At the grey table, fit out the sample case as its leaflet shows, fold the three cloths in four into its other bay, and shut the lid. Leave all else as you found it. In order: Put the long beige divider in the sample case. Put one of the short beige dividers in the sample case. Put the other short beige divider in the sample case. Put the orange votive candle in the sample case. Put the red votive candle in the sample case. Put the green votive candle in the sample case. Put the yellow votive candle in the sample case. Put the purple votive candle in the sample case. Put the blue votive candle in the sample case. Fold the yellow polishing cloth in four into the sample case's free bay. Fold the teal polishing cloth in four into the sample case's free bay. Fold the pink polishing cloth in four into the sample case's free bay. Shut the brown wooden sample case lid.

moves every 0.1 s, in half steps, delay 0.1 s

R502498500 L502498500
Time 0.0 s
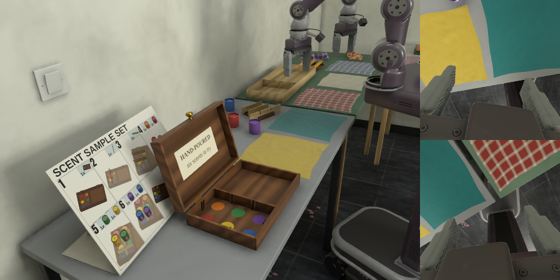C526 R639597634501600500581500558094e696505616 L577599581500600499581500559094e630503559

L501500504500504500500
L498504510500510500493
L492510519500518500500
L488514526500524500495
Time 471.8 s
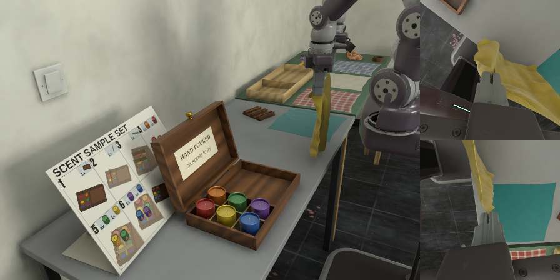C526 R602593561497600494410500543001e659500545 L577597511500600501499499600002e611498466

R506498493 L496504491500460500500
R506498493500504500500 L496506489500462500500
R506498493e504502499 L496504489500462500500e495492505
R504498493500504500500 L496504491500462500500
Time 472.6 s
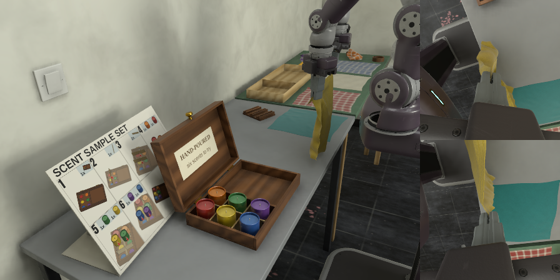C526 R603593558497600494412501547001e662499544 L576599508499600501448499585002e611497466

R506498493 L496504489500460500500
R504498493500504500500 L496504491500462500500
R504500493 L498504491500466500500
R503500495 L498504491500470500500
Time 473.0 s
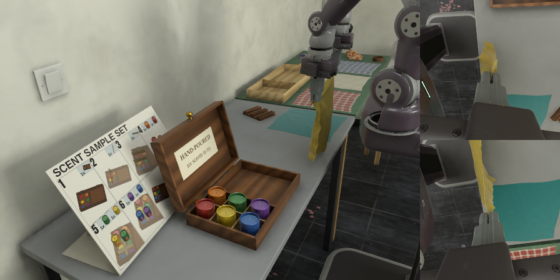C526 R604593556497600494413501550001e663499544 L575600505499600501424499565002e611497466

R503498497500502500500 L497502493500476500500
R503498497 L499502496498482500500
hold
L500500498500496500500
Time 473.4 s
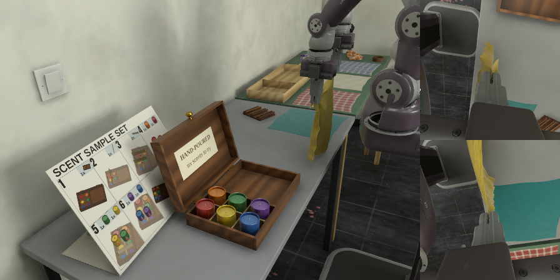C526 R605593555497600494414501551001e663499544 L574601504499600500415499553002e610497466

hold
hold
hold
hold
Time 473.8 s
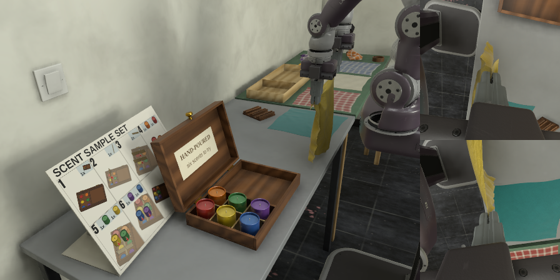C526 R605593555497600494414501551001e664499544 L574601504499600500414499551002e611497466

hold
R500500502
hold
hold
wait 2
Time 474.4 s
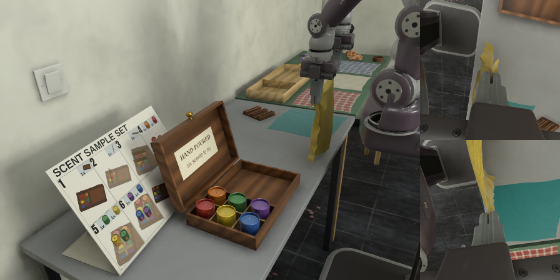C526 R605593556497600494414501551001e663499544 L574601504499600500414499551002e611497466

hold
hold
R490510506 L491510504500504500500
R481522514e459494512 L481522510500510500500e487500512
R469534522e441494518 L470534518500514500500e459508538
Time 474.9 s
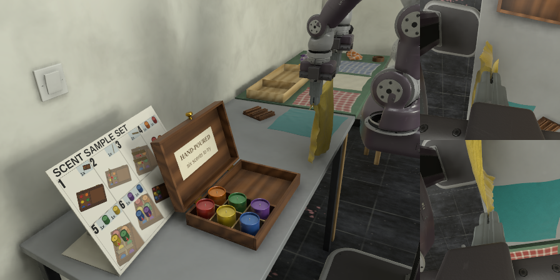C526 R604595556497600494414501551001e662499544 L573602504500600500415499553002e610497467

R460542524 L463540521500518502500e448508550
R457546528 L460544522500516502500
R457546528 L460544524500514502500
R457542528 L460542524
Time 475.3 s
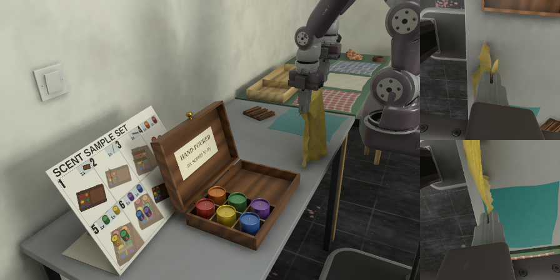C526 R596604562498600494414502551001e648499549 L566611509500600500422500562002e600500477

R455542527 L458540524
R453540529 L458538524
R453540529 L458538524502498502500
R453540529 L458538526502496502500
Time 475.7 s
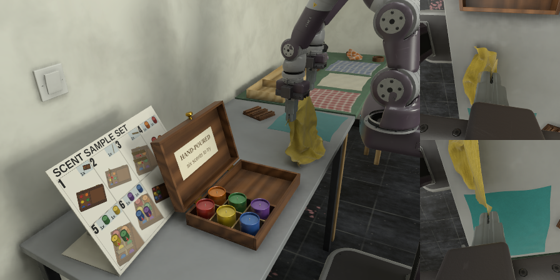C526 R586613568498600494414502551001e634504554 L557620514500600500423500564002e589505486

R455540527 L458538526
R455540529 L458538526500496500500
R453540529 L460538524500494500500
R453540527e445536525 L460538524e478522516
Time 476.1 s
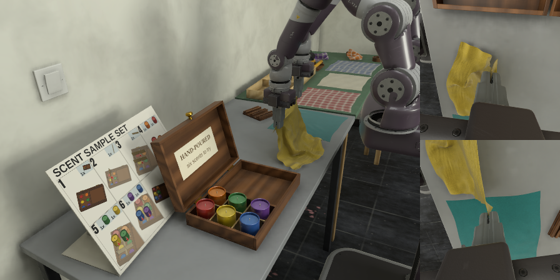C526 R575623574498600494414502551001e619513561 L547629520500600500421500561002e578514494

R455542527 L460540524502496502500
R458544526503500505500 L460542522502496502500
R458548526 L465544521500494502500
R460550524505500507500 L467546520500494502500
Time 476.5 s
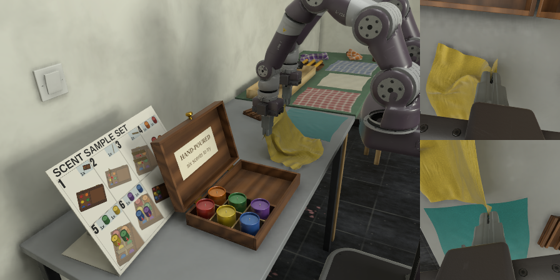C526 R565633580497600494414500551001e610522566 L539638525500600500419500559002e571524500

R462552523507500508500 L467548520500494500500
R462552523507500508500 L469548520502494500500
R462552523507500508500 L470548518502494502500
R462550523505502507500 L470548518502494502500
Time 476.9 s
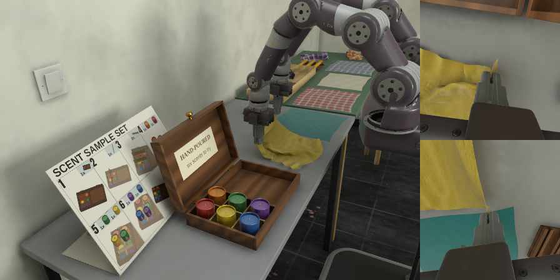C526 R558643584493600498414495551001e604529568 L533647529500600500417500556002e565532503

R463550521505502507500 L469546520500494502500
R465546521505500507500 L471544518500494502500
R470542518505500507500 L474538515
R477532513505500507500 L479528510502496500500
